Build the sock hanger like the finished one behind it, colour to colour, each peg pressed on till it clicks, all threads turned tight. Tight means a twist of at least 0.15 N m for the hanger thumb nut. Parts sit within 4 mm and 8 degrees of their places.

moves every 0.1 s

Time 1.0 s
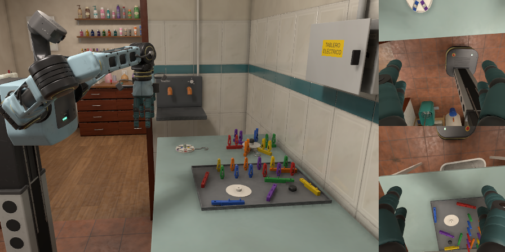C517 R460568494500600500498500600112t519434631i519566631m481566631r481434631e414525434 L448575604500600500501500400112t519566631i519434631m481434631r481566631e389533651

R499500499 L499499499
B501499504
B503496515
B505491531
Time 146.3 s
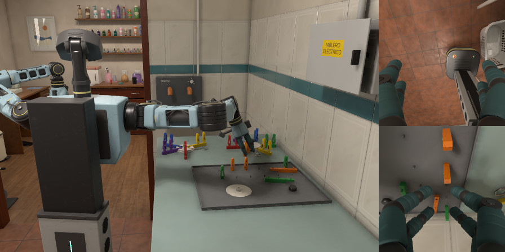C517 R562620556541591503494500600026t519479631i519521631m481520631r481480631e517563482 L336591611500600500600500492112t519566631i519434631m481434631r481566631e284549556

hold
hold
R500503501500499500500
R501507503
R503514506500498501500
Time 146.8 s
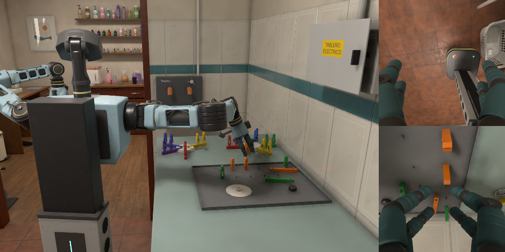C517 R562621557541591503493500600026t519479631i519521631m481520631r481480631e518563482 L336591611500600500600500492112t519566631i519434631m481434631r481566631e284549556

R504519507500498501500
R505521506500498500500
R506520504500498500500t500505500i500494500m500496500r500505500
R506516501
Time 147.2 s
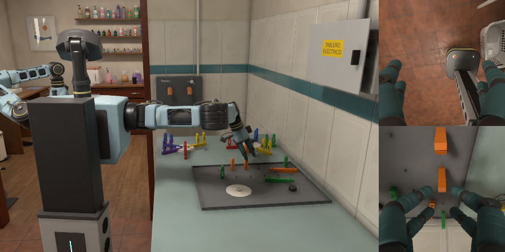C517 R564628559540591503491500600024t519480631i519520631m481519631r481481631e519564485 L336591611500600500600500492112t519566631i519434631m481434631r481566631e284549556

R504511500t500505500i500494500m500496500
R502506500t500505500i500494500m500496500r500505500
Rt500505500i500494500m500496500r500505500
Rt500505500m500496500r500505500
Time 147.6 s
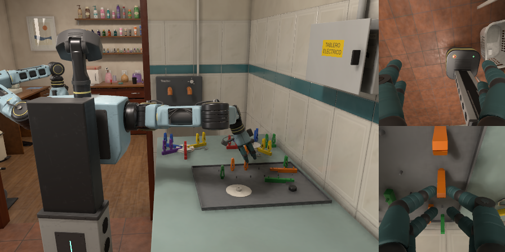C517 R565631559540592504491500600010t519486631i519513632m481514631r481487631e520564486 L336591611500600500600500492112t519566631i519434631m481434631r481566631e284549556

Rt499500500i500499500m500496500
Rt500506497i500490496m500493497r500507497
Rt500515493i500476488m500480490r500520490
Rt500523487i500466477m500471481r500529480
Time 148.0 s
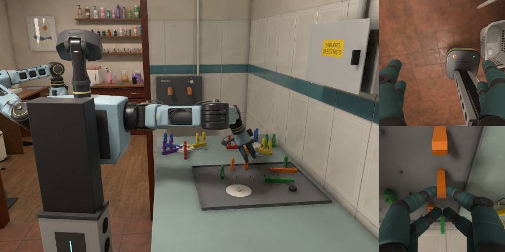C517 R565631559540592504491500600007t519488631i519511631m481507629r481494629e520564486 L336591611500600500600500492112t519566631i519434631m481434631r481566631e284549556

Rt500524486i500463474m500472480r500528479
Rt500524486i500463474m500472480r500528480
hold
hold
R499496498
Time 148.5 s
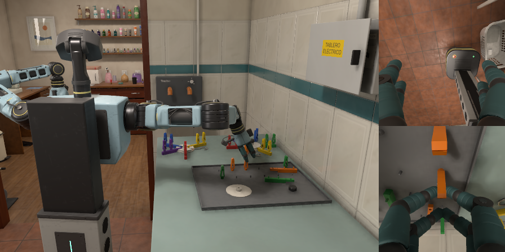C517 R565631559540592504491500600005t519489630i519510631m481506628r481496628e520564486 L336591611500600500600500492112t519566631i519434631m481434631r481566631e284549556

R500492498
R502486498
R507481497500501500500
R516478495500502500500
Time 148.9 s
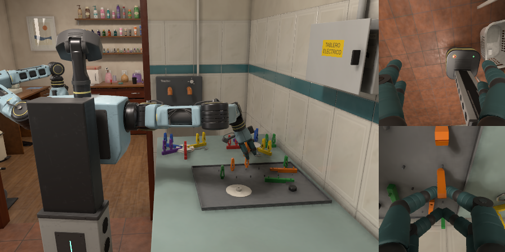C517 R567626559540592504491500600005t519489630i519511631m481506628r481496628e520564485 L336591611500600500600500492112t519566631i519434631m481434631r481566631e284549556

R528477493500503500500
R541481490500504500500e504505507
R554487488500505499500
R563492485500507499500
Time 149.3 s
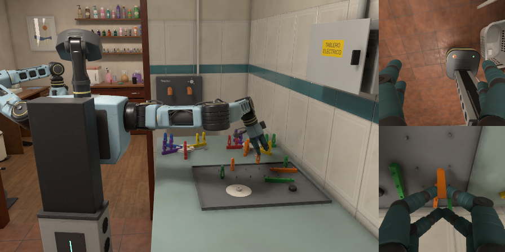C517 R580621555540592502496500600005t519489630i519511631m481506628r481496628e521565487 L336591611500600500600500492112t519566631i519434631m481434631r481566631e284549556

R569496484500507499500
R570498483500507499500
R568500484500507498500
R560501485500506498500
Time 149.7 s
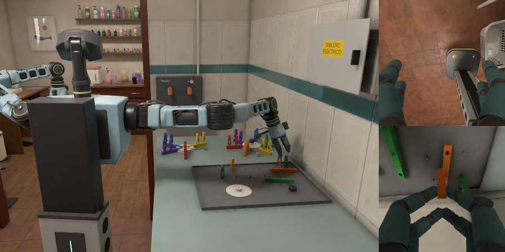C517 R603621550539592499504500600005t519489630i519511631m481506628r481496628e525567497 L336591611500600500600500492112t519566631i519434631m481434631r481566631e284549556

R550501487500505498500
R536501490500504498500
R524501493
R513500496
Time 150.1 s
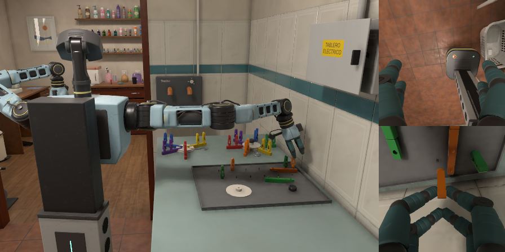C517 R615621547540592497508500600005t519489630i519511631m481506628r481496628e527570507 L337591611500600500600500492112t519566631i519434631m481434631r481566631e284549556

Rt500523488i500463473
hold
R500499499
hold
hold
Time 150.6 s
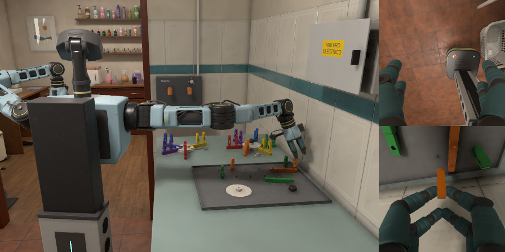C517 R616621546541591497508500600005t519489630i519510631m481506628r481496628e527570509 L336591611500600500600500492112t519566631i519434631m481434631r481566631e284549556

R500501503t500529482i500456462m500465471r500534471
R501502507501500500500t500531480i500455459m500464468r500536468
R502505512502499500500i500455458m500464468r500536467
R502507514503499500500
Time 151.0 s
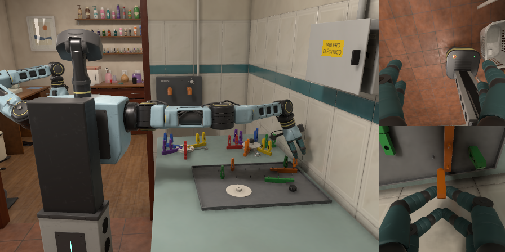C517 R617623549541591498508499600005t519489630i519510631m481505628r481496628e528571511 L336591611500600500600500492112t519566631i519434631m481434631r481566631e284549556

R502509511
R501509506
R501510502501499500500
R501510500
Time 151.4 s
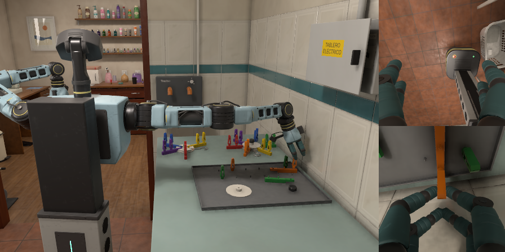C517 R617625551541591500507497600005t519489630i519510631m481505628r481496628e528572515 L336591611500600500600500492112t519566631i519434631m481434631r481566631e284549556

R501512500
R502514500
R504515500
R504515500t500531479i500455460
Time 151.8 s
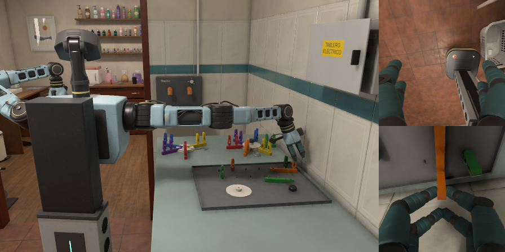C517 R617627552540591501507496600005t518489630i519510631m481505628r481496628e528573516 L335592611501600500600499492112t519566631i519434631m481434631r481566631e284549556

hold
hold
hold
R505509500t500524486i500462473m500470478r500530477
R504508500t500509496i500485493m500489494r500511494
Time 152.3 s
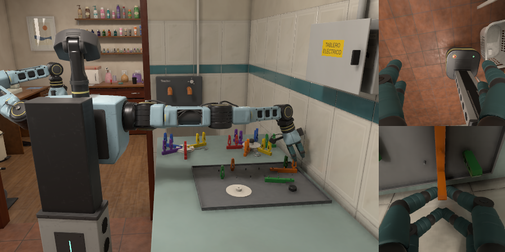C517 R617627551540592501507496600005t518490629i519511631m481505628r481496628e528573517 L335592611501600500600499492112t519566631i519434631m481434631r481566631e284549556

R504506500t500499500i500501500m500501500r500499500
R504503500t500497500i500503500m500503500r500497500
R504499500t500495501i500504500m500505500r500495500
R502491500t501491501i500508499m500509501r500490501
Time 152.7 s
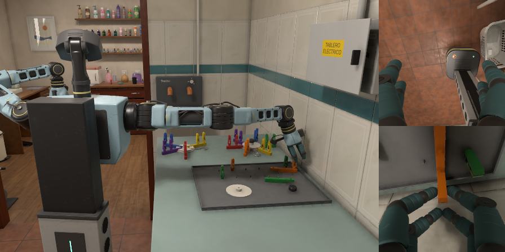C517 R618629552540592500506497600012t518487629i519514631m481509628r481492628e528573517 L337591611500600500600500492112t519566631i519434631m481434631r481566631e284550556

R497483500499496500500t501491501i500507500m500510502r500489502
R492477500497491500500t501496501i500505500m500508502r500491502
R486476502493481501500t500499501m500506502r500494502
R480478504489471502500
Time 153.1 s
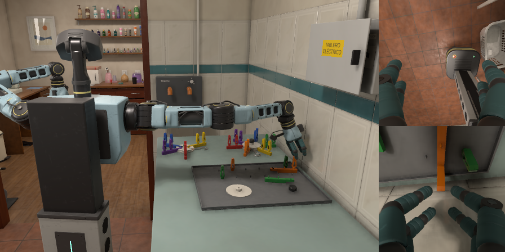C517 R617623552540592501497500600025t519479631i519521631m481518630r481482630e528571515 L336591611500600500600500492112t519566631i519434631m481434631r481566631e284549556

R470483507485459503500r500498501
R460489509482449503500e498495469
R451494509480442503500r500499500
R444499508479437503500
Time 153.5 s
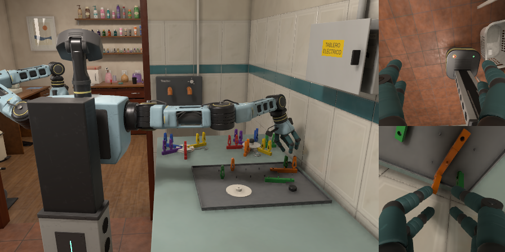C517 R606618556536593503449517584026t519479631i519521631m481520631r481480631e527569505 L337591611500600500600500492112t519566631i519434631m481434631r481566631e284549556

R441502506479435503500
R439503505480434503500
R438503504481434503500e492494473
R438503502482434502500e491495474
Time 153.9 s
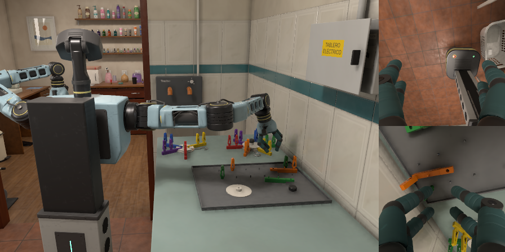C517 R587619558530595505407528523026t519479631i519521631m481520631r481480631e524567495 L336591611500600500600500492112t519566631i519434631m481434631r481566631e284549556

R438503499483433501500e490496474
R438503497484433501500e489494475
R439502495485433501500e489495477
R440502494485433501500e489497478
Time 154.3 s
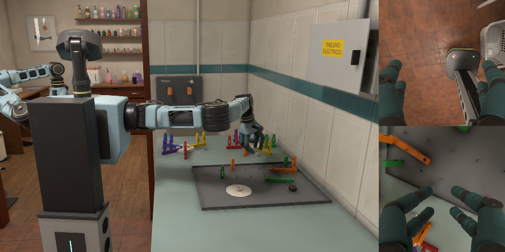C517 R567620559525597507418525449026t519479631i519521631m481520631r481480631e520565486 L336591611500600500600500492112t519566631i519434631m481434631r481566631e284549556

R443502492487434500500
R447504492488437500500
R455505492491445500500
R464506493493455501500
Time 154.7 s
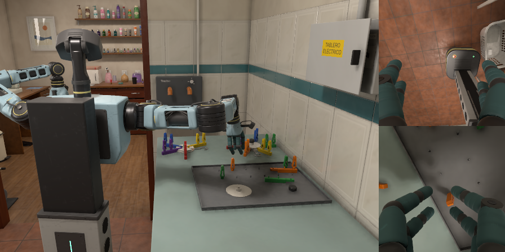C517 R550621557520598509472515405026t519479631i519521631m481520631r481480631e516563479 L336591611500600500600500492112t519566631i519434631m481434631r481566631e284549556

R475507495495468501500e495501492
R484506496497479501500
R491504498
R496502498
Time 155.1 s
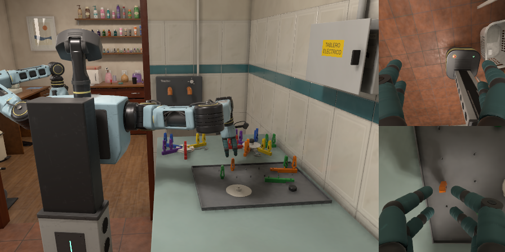C517 R543623556516598510501510401026t519479631i519521631m481520631r481480631e514563477 L336591611500600500600500492112t519566631i519434631m481434631r481566631e284549556

hold
hold
R500500499500500500500
hold
R499502499500499500500
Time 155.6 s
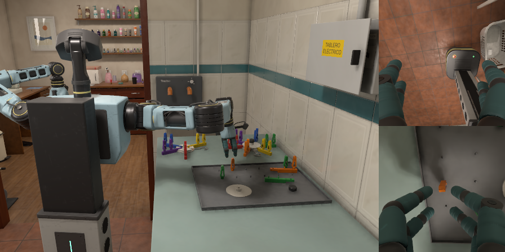C517 R543623556516598510503510401026t519479631i519521631m481520631r481480631e514563477 L336591611500600500600500492112t519566631i519434631m481434631r481566631e284549556

R497507500500498500500
R496515500
R495523500500497500500
R496525500t500505500i500495500m500495500r500505500
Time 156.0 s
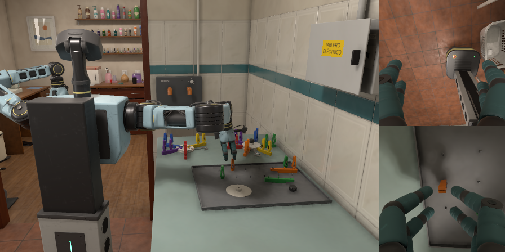C517 R542629557515598510505510401025t519480631i519521631m481520631r481480631e515563477 L336591611500600500600500492112t519566631i519434631m481434631r481566631e284549556

R497522500
R498514499t500505500m500495500r500505500
R499507499t500505500i500495500m500495500r500505500
Rt500505500i500496500m500495500r500505500
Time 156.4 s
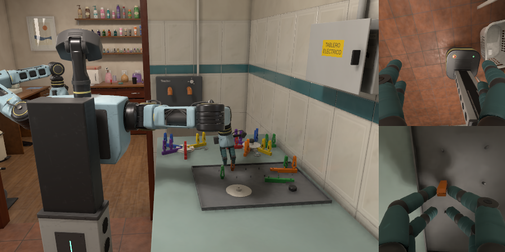C517 R542633557515598510506510401013t519486631i519515631m481514631r481486631e515563478 L336591611500600500600500492112t519566631i519434631m481434631r481566631e284549556

Rt500505500i500495500m500495500r500505500
Ri500495500
Rt500509496i500486494m500487494r500513494
Rt500518490i500473485m500475485r500525485
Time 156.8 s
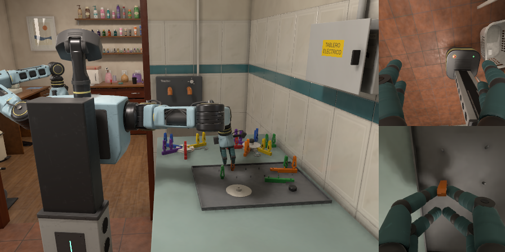C517 R542634557515598511506510401007t519489631i519512631m481506629r481494629e515563478 L336591611500600500600500492112t519566631i519434631m481434631r481566631e284549556

Rt500520488i500471481m500474483r500526483
Rt500517491i500473484m500480487r500521487
Rt500519489i500469481m500476484r500524484
Rt500521488i500466478m500473481r500527481
Rt500522487i500466477m500472480r500528480
Ri500465476
R500496499
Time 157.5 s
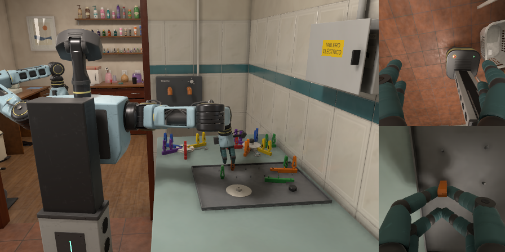C517 R542634557515598510506510401005t519491630i519512630m481505628r481495628e515563478 L336591611500600500600500492112t519566631i519434631m481434631r481566631e284549556

R500492499
R499483499501501500500e498503497
R499474499501502500500
R501463499501505500500
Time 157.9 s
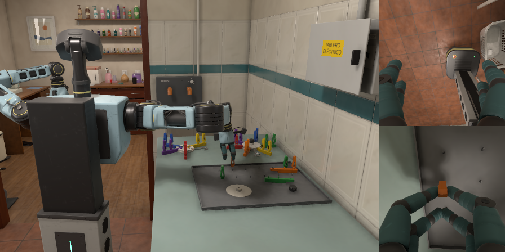C517 R542628557515598511505510401005t519491630i519512630m481505628r481495628e515564477 L336591611500600500600500492112t519566631i519434631m481434631r481566631e284549556

R505455499501507500500
R514453498501508500500
R525457497501507501500e503501504
R540468495500506501500e506503508
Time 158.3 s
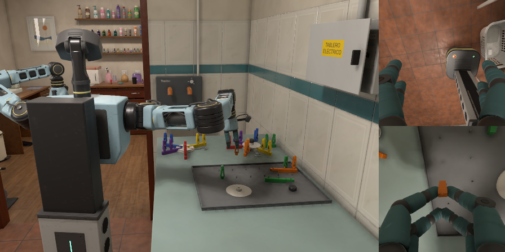C517 R547613556516598511496512401005t519491630i519512630m481505628r481495628e514563477 L336592611500600500600500492112t519566631i519434631m481434631r481566631e284549556

R552478494500504500500
R562488492
R569494491
R572498489
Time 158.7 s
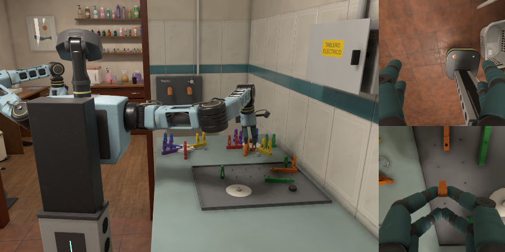C517 R567609554515598510494512401005t519491630i519512630m481505628r481495628e518564482 L336591611500600500600500492112t519566631i519434631m481434631r481566631e284549556

R573500489e515505530
R571503489499501498500e516509535
R567506490
R557514492
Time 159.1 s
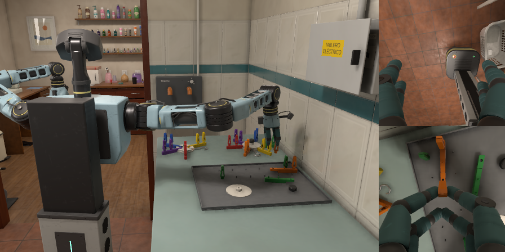C517 R590610550515598510493511401005t519491630i519512630m481505628r481495628e523566493 L336591611500600500600500492112t519566631i519434631m481434631r481566631e284549556

R545521493
R531527494
R519528496
R510525497
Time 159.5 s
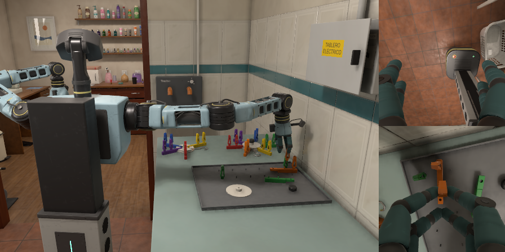C517 R600619549516598510493511401005t519491630i519512630m481505628r481495628e526568502 L337591611500600500600500492112t519566631i519434631m481434631r481566631e284549556

R504519498t500521488i500465475
R501512499
hold
hold
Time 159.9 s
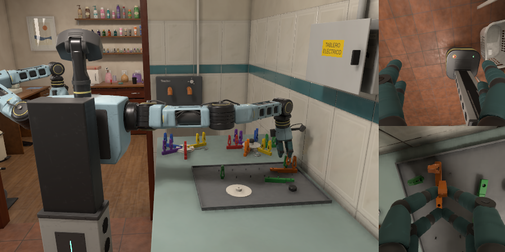C517 R601623548516598509493511401005t519491630i519512630m481505628r481495628e526569503 L336591611500600500600500492112t519566631i519434631m481434631r481566631e284549556

hold
hold
R497500502498500500500t500524485i500460469m500468474r500532474
R496502506496500501500t500528482i500457463m500464468r500536468
R494505511493500501500t500528481i500456461m500464467r500537467
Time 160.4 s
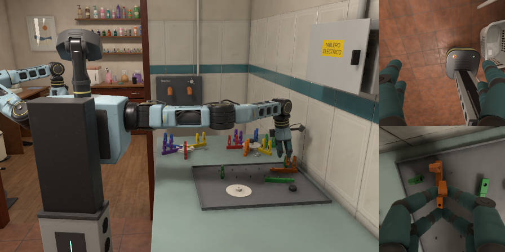C517 R600624550516598507493508401005t519491630i519512630m481505628r481495628e527569504 L336591611500600500600500492112t519566631i519434631m481434631r481566631e284549556

R493508513492501501500
R494510512493501501500
R496510507
R498510503
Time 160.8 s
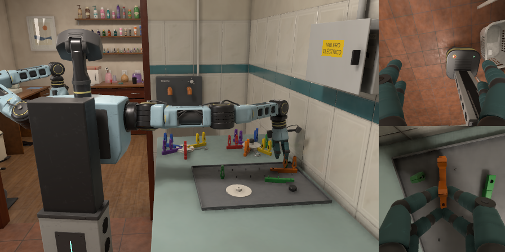C517 R599627553514599500492501400005t519491629i519512630m481505628r481495628e528570510 L336591611500600500600500492112t519566631i519434631m481434631r481566631e284549556

R500510500499500500500
R501511500
R501513500
R502514501
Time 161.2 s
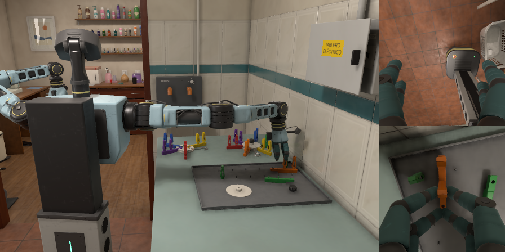C517 R599629553515599499492500400005t519490629i519511630m481505628r481495628e528571511 L335592611501600500600500492112t519566631i519434631m481434631r481566631e284549556

R503514500
R503513500t500530480i500458465
hold
hold
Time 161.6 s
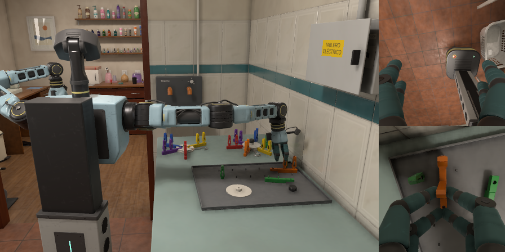C517 R599630553516599499492500400005t519490629i519510629m481505628r481495628e528571512 L335592611501600500600499492112t519566631i519434631m481434631r481566631e284549556

hold
R503512499t500531479i500458464m500463466r500537466
R502511498m500463465r500537465
hold
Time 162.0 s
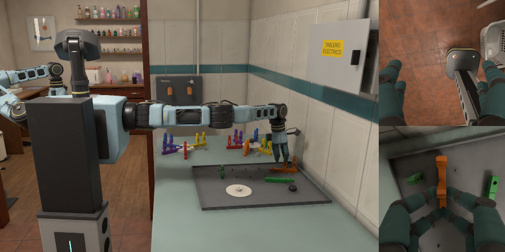C517 R599630553516599499492500400005t519490629i519510629m481505628r481495628e528571511 L335592611501600500600499492112t519566631i519434631m481434631r481566631e284549556

hold
hold
R503508500t500530481i500459466m500464468r500536468
R503504500t500527483i500461470m500467472r500533472
R503496500t500526485i500463473m500468475r500532475
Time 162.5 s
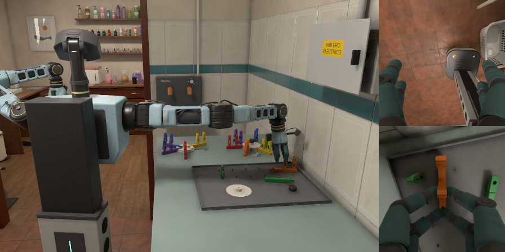C517 R599630553516599499492500400005t519490629i519511629m481505628r481495628e528571511 L335592611501600500600499492112t519566631i519434631m481434631r481566631e284549556

R503486500501502502500t500525486i500464475m500470476r500530476
R502471500501507501500t500524487i500465477m500471478r500529478
R499456501503512500500i500466477m500472479r500528479
R493447504503519500500t500523487
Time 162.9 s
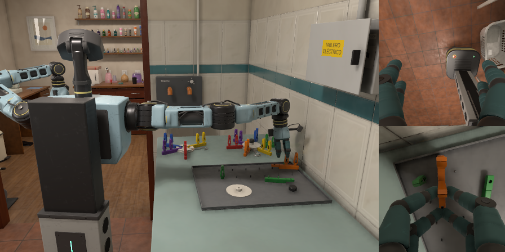C517 R600624554515599499486501401005t519490629i519511630m481505628r481495628e528570512 L337591611500600500600500492112t519566631i519434631m481434631r481566631e284549556

R487446508504523500500i500466478m500472480r500528480
R480453515504524499500t500522488i500467478m500473480r500527480
R473462522504522499500
R462473529503516499500m500473481r500527481
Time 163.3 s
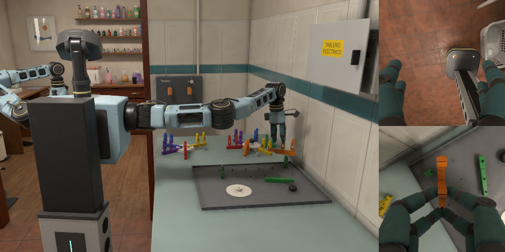C517 R596609557515599500465505407005t519490629i519511630m481505628r481495628e528569512 L336591611500600500600500492112t519566631i519434631m481434631r481566631e284549556

R450483534502510500500
R441491537
R436496539
R435498540501500500500
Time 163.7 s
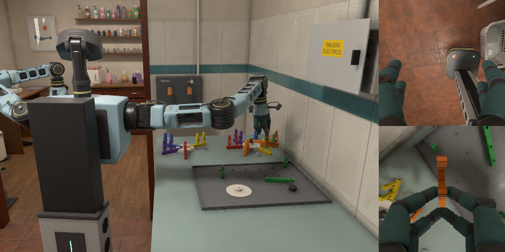C517 R579604571516599500454508411005t519490629i519511630m481505628r481495628e527568510 L336591611500600500600500492112t519566631i519434631m481434631r481566631e284549556

R435499541
R435499541
R434499541
R434498541
